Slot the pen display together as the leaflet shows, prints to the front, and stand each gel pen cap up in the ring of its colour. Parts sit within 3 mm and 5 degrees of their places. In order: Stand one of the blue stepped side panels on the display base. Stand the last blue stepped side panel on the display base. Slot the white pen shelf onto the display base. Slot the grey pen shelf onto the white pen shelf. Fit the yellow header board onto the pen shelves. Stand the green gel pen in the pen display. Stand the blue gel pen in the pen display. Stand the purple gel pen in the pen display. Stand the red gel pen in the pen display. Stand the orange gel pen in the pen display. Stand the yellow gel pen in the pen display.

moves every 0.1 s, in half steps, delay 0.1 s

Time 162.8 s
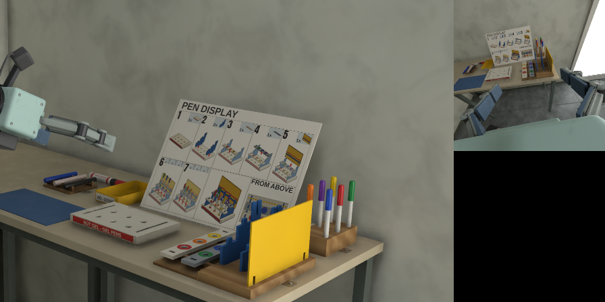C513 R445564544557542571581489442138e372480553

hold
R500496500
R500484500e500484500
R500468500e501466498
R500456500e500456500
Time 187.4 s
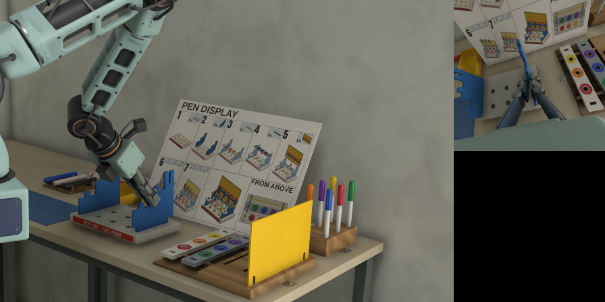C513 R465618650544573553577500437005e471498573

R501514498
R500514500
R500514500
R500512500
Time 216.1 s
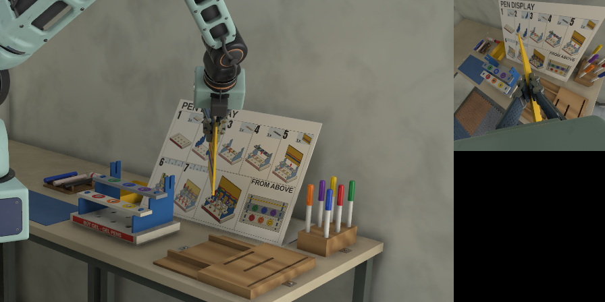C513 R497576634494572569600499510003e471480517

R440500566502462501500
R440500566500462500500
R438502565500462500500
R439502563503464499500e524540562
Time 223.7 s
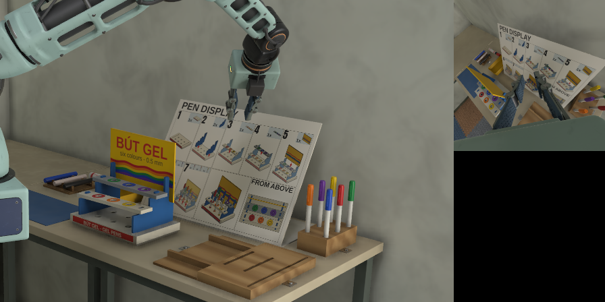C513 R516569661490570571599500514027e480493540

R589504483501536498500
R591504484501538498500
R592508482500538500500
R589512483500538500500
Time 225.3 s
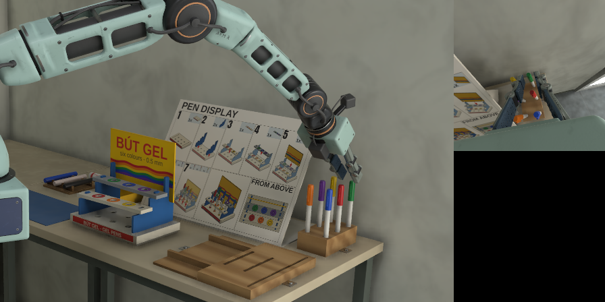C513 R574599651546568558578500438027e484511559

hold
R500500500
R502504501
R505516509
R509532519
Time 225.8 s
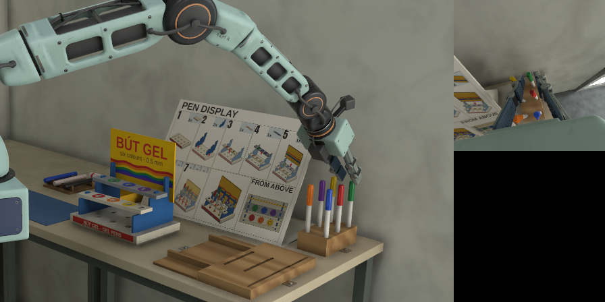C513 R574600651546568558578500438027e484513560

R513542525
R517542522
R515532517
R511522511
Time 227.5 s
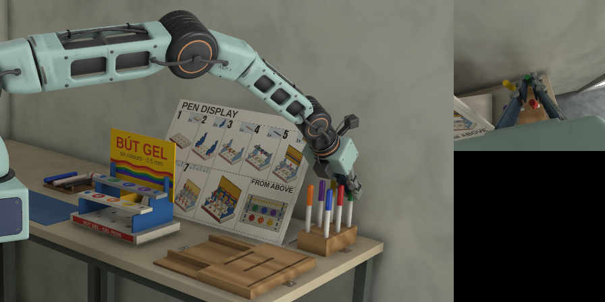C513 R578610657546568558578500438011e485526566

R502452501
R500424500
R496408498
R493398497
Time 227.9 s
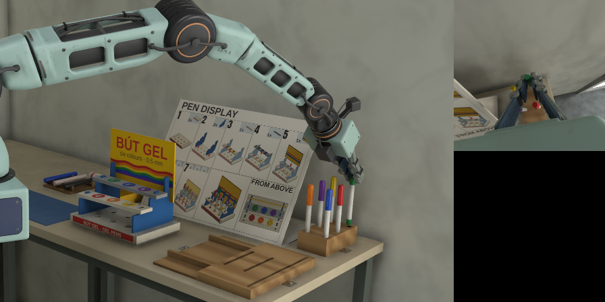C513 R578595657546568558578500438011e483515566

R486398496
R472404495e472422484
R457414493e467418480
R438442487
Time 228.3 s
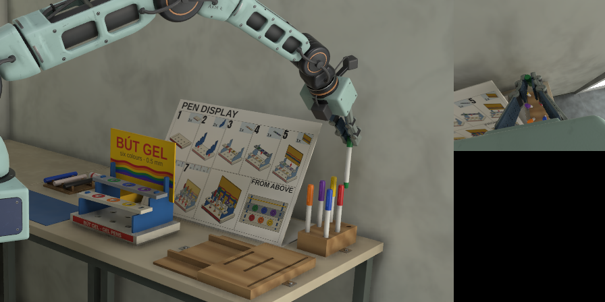C513 R572574656546567558578500438011e477498563

R422472485
R409492484
R399498482
R393500481499500502500
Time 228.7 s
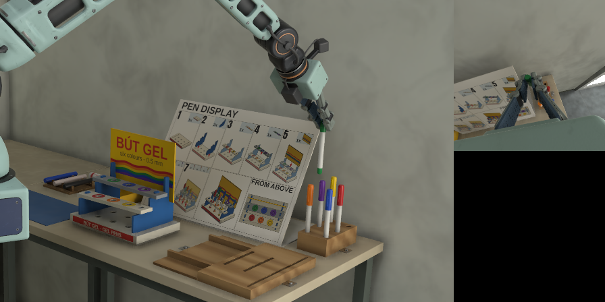C513 R556571653546567558578500438011e469485559

R395500482
R396502485
R392502488
R394502488
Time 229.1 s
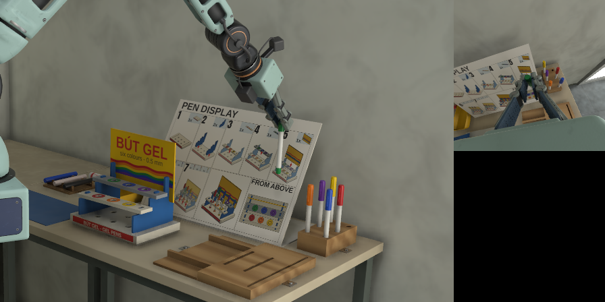C513 R529571649546567558578500438011e453469555

R394502490e444464494
R395502493
R395502497
R393500503
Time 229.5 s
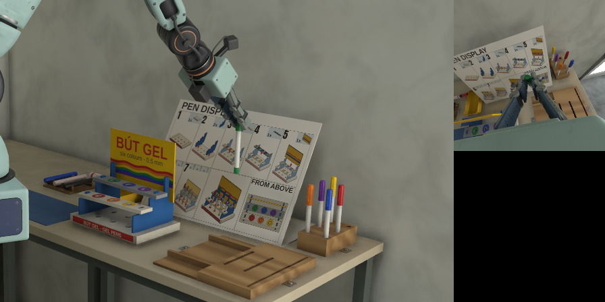C513 R506571647546568558578500438011e441462554

R394500505
R395500508
R394502514
R398502522
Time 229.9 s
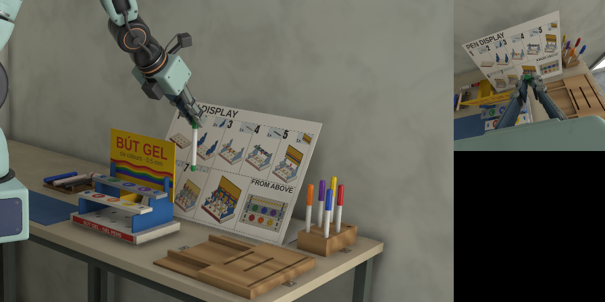C513 R483571649546568558578500438011e427457556

R400502527
R401500539
R406500549
R414502561
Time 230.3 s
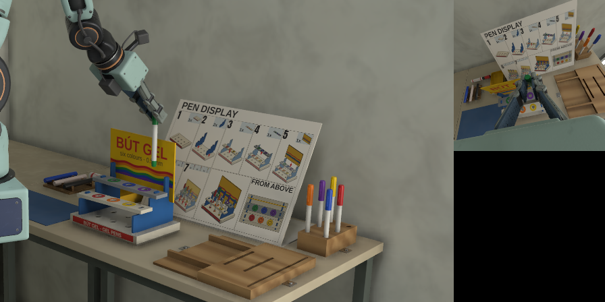C513 R461571657546568557578500438011e418457561

R423502570
R429510572
R435522566
R454540548
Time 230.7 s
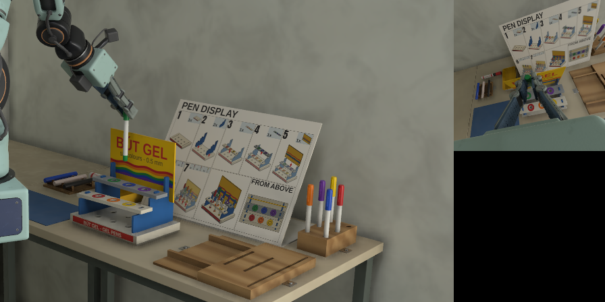C513 R445574671546568557578500437011e415462572

R473554528
R488550512503498499500
R496536505
R498518499500500500500
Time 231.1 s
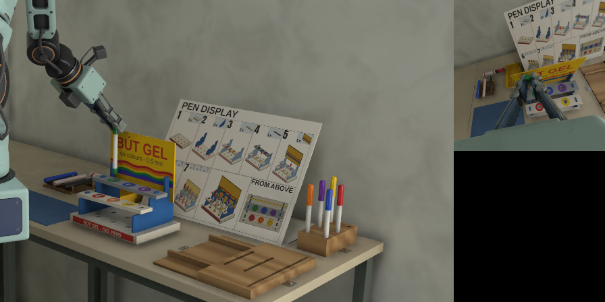C513 R441584676546567558578500438011e416468581

hold
hold
hold
R500508500
R500516500
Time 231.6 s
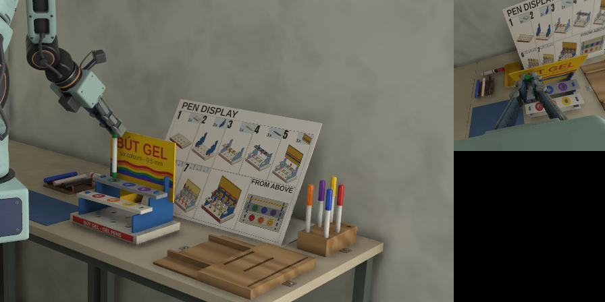C513 R441585675546568558578500438011e416468582

R500520500
R500522500
R501532498
R500548500
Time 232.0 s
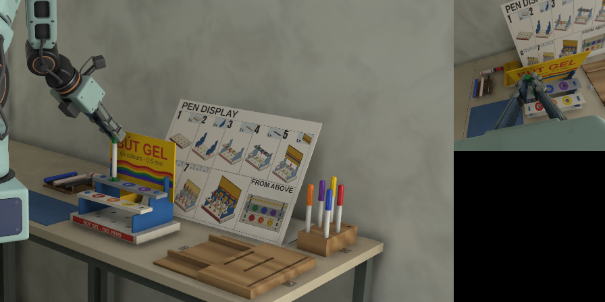C513 R441588675546568558578500438011e417470584

R500554500
R500554500
R500554500
R500552500e505532530
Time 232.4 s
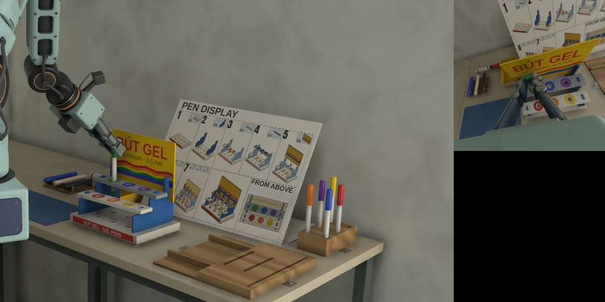C513 R441597675546567558578500438011e419476590

R500542500
R500532500
R500526500
R500524500
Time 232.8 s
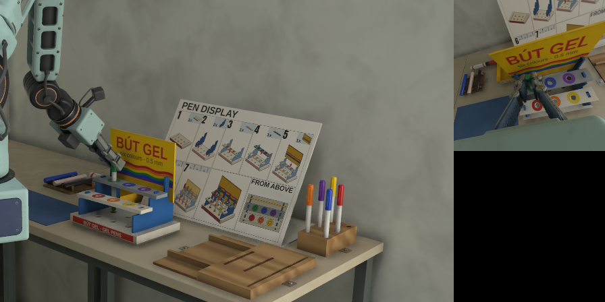C513 R441605675546567558578500438011e420481595

R500514500
R501506498
hold
hold
R500500500500500500500
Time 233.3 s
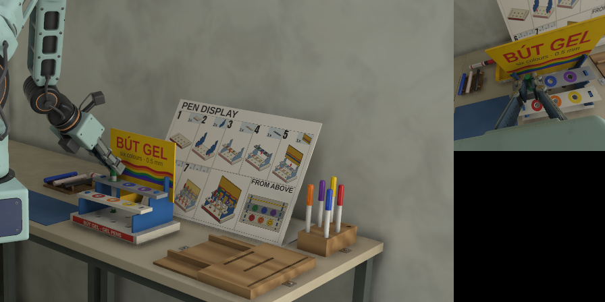C513 R441607675546567558578500438011e421482596

hold
hold
hold
R500500500500500500515
hold
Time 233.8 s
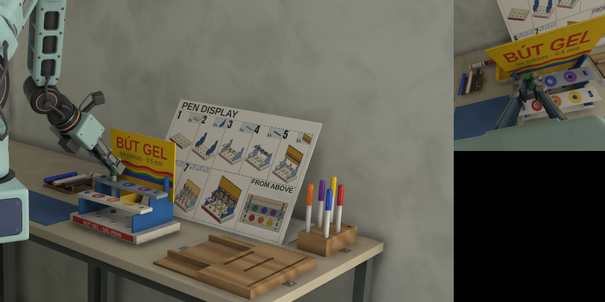C513 R441607675546567558578500438011e421482596

hold
hold
hold
hold
R492488488497500501500
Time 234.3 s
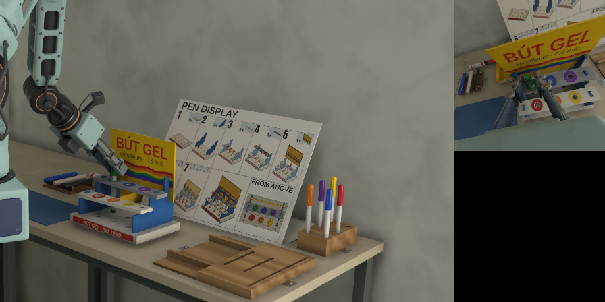C513 R441607675546567558578500438027e421482596

R483472478
R481452477
R488438482
R504426484
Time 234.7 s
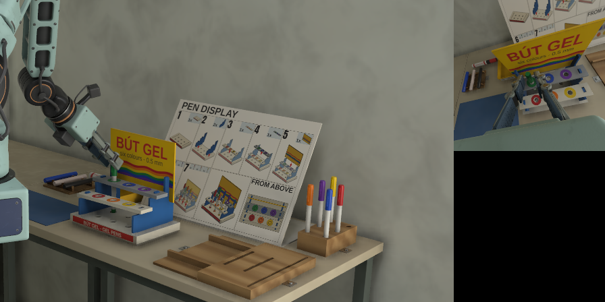C513 R438600671546568558578500438027e418474589

R525426482
R554440470
R578456459
R589474453
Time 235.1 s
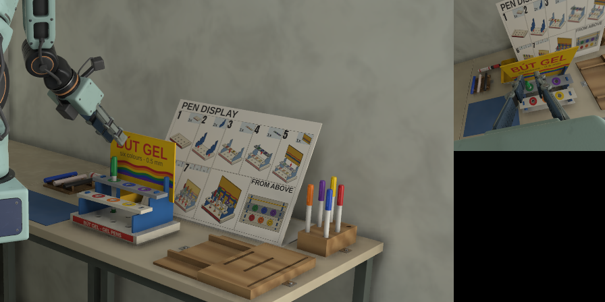C513 R443586667546568557578500438027e418466579

R590488451
R592496450
R594498451
R594500452
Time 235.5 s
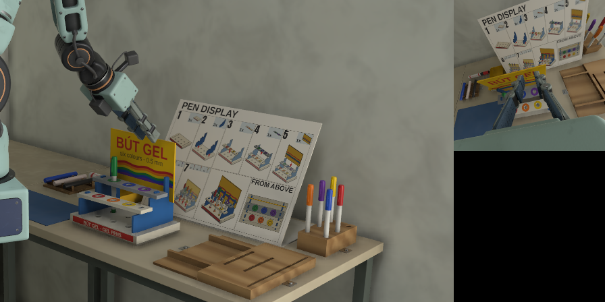C513 R466582655546568557578500438027e427461567

R595500455
R595500459
R597502460e565510458
R598500463e573516450
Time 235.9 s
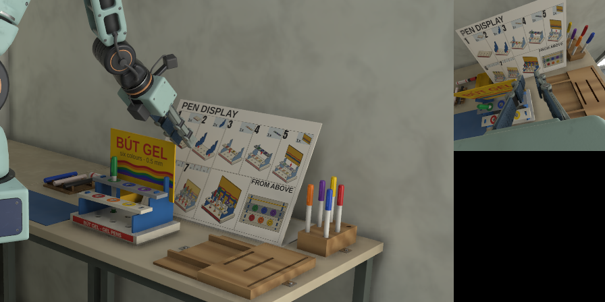C513 R484582647546568557578500438027e435462561

R602498464502500501500e572518446
R602498469e566522452
R603500471
R602500473
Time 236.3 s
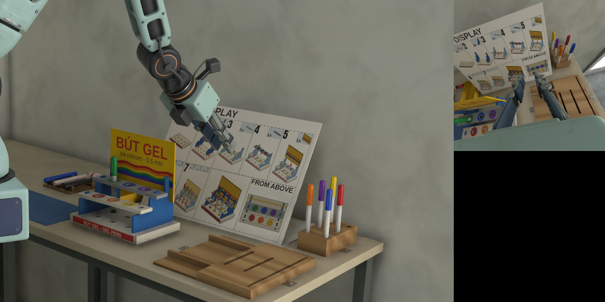C513 R509582638545568558579500438027e453467548

R601500475
R602500478
R604502480
R600508483
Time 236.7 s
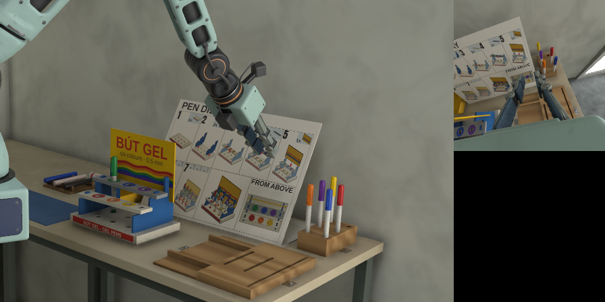C513 R529582634545568558579500438027e462472543

R593516485
R580524490
R566532493
R548542498
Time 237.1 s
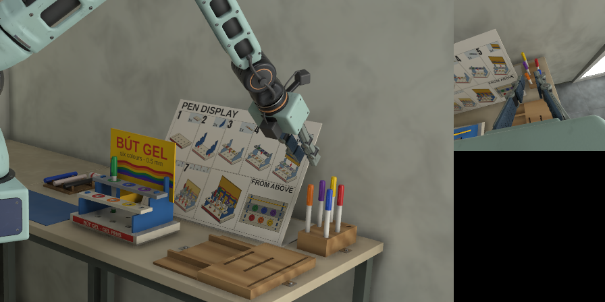C513 R549586630545568558579500438027e473483539

R533550503
R520546508501502498500
R511538509
R511540515
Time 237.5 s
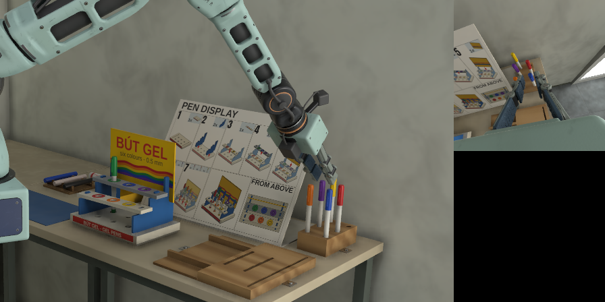C513 R558595631545568558578500438027e480493539

R517546522
R518548525
R515540521
R513530516
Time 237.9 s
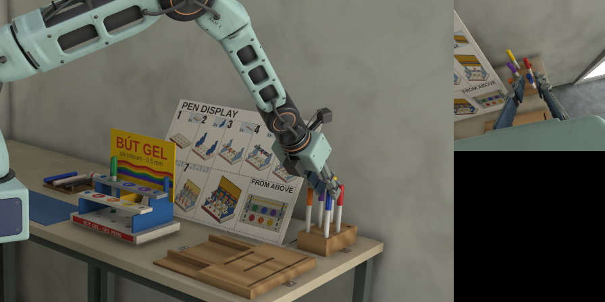C513 R561606636546568558578500438027e485503545

R510526513
R506516507
hold
hold
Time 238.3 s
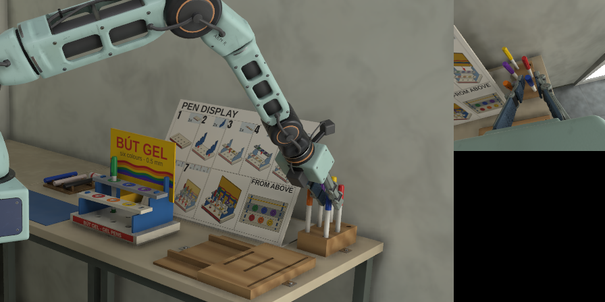C513 R563610638546568557578500437027e486507547

hold
R500500500500500500473
hold
hold
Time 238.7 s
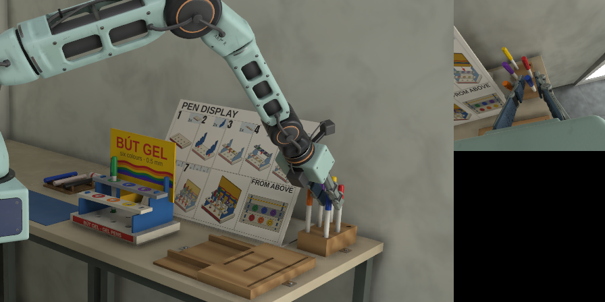C513 R563610638546568557578500437022e486507547

hold
hold
hold
hold
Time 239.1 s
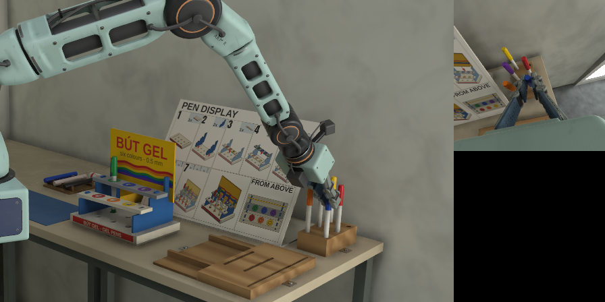C513 R563610638546568557578500437011e486507547

hold
R500478500
R498452499
R494422498
R486406496
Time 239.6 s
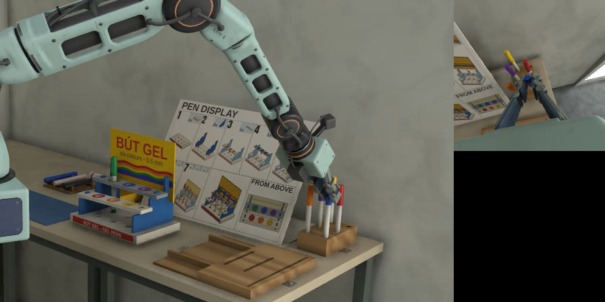C513 R563605638546567558578500437011e485503546

R463408491
R441420486
R420440479
R406460476
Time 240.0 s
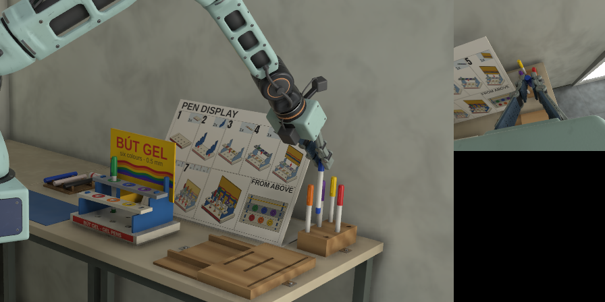C513 R553584635546567558578500437011e472482543

R396480474
R393494475e448448485
R393500481
R390502489
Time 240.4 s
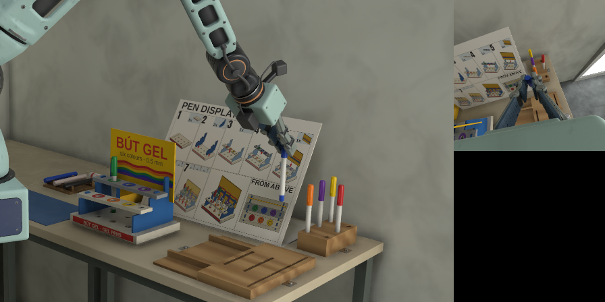C513 R534581630547567557578500437011e463473539

R389502495
R389502506e455470509
R392502515499500502500e457476521
R393502527e453478535
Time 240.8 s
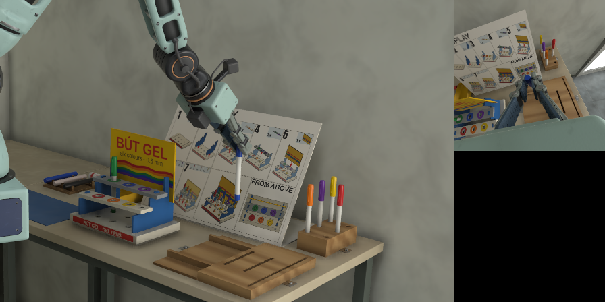C513 R510581629546567558578500437011e452465540

R398502537e454482544
R401502545
R408502555
R411502563
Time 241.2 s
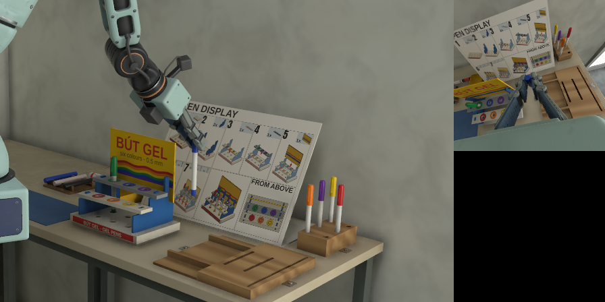C513 R484581638546568557578500437011e441461551

R415500569
R420500573
R423502576
R427504576
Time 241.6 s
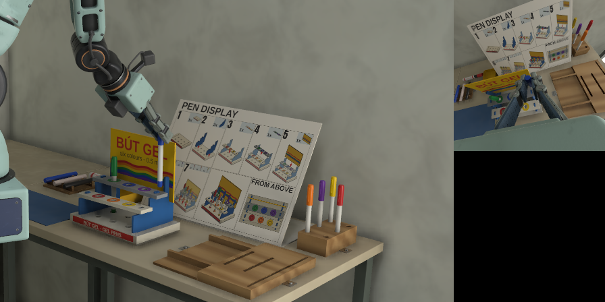C513 R468581651546568557578500437011e436462561

R434506565
R446508551
R466510536
R481514520
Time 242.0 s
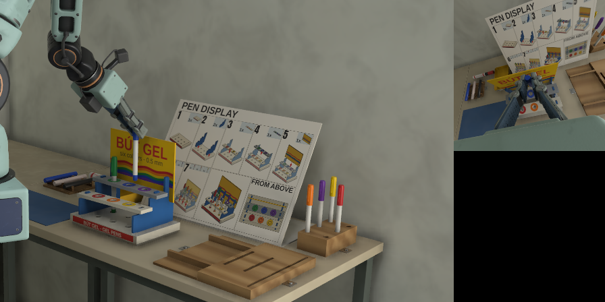C513 R452583666546568557578500437011e433467573

R492510510
hold
hold
hold
